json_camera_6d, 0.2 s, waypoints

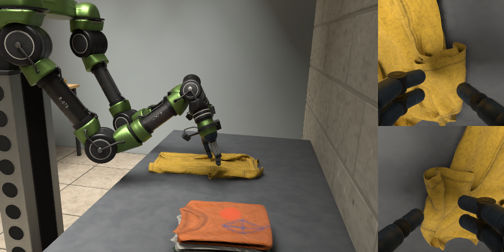R 90 107 1091, 27 84 47, -26 -41 88, 37, tips 0 -27 145, 12 26 146, -12 27 147. L 92 57 1300, 23 97 0, 45 -10 89, 33, tips 0 26 145, 12 -25 146, -12 -25 147. Base. Camera 1268, 1 -97 -26
{"right": {"position": [0.090, 0.107, 1.091], "rotation": [-0.928, 0.357, -0.108, -0.259, -0.408, 0.875], "gripper": 0.037, "thumb": [0.000, -0.027, 0.145], "index": [0.012, 0.026, 0.146], "middle": [-0.012, 0.027, 0.147]}, "left": {"position": [0.092, 0.057, 1.300], "rotation": [-0.864, 0.202, 0.461, 0.450, -0.100, 0.887], "gripper": 0.033, "thumb": [0.000, 0.026, 0.145], "index": [0.012, -0.025, 0.146], "middle": [-0.012, -0.025, 0.147]}, "base": [0.000, 0.000, 0.000]}

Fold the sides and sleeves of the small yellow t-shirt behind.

{"right": {"position": [0.091, 0.119, 1.092], "rotation": [-0.937, 0.331, -0.113, -0.250, -0.408, 0.878], "gripper": 0.037, "thumb": [0.000, -0.027, 0.145], "index": [0.012, 0.026, 0.146], "middle": [-0.012, 0.027, 0.147]}, "left": {"position": [0.095, 0.071, 1.274], "rotation": [-0.883, 0.155, 0.442, 0.417, -0.170, 0.893], "gripper": 0.034, "thumb": [0.000, 0.026, 0.145], "index": [0.012, -0.025, 0.147], "middle": [-0.012, -0.025, 0.147]}, "base": [0.000, 0.000, 0.000]}
